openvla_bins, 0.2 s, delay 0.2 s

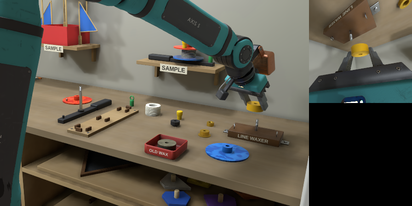R 306 1 1005, 46 61 64, -66 -24 71, 48. Camera 370, 4 -96 -28

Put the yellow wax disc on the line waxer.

128 128 128 128 128 128 93
